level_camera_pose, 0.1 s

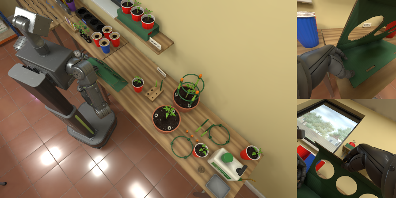R -403 1173 849, 38 41 83, 16 -91 37, 0, tips 13 33 104, 18 45 105, 3 45 105, -11 43 102, -23 42 92. L -429 1317 964, 42 71 -56, -80 0 -60, 25, tips 14 -14 105, 13 -66 105, 5 -37 62, -8 -34 55, -18 -33 50. Base. Camera 2091, 2 90 44, 100 -3 0
R399793462538541583516409537000t500500500i500500500m500500500r500500500l500500500 L393829491542571444420500440025t500500500i500500500m500500500r500500500l500500500 B500500500

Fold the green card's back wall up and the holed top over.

R406788470537550578521413546000t500517492i499496498m500495498r500498499 L393832491542572445420500440032t484505498i497496500r499500500
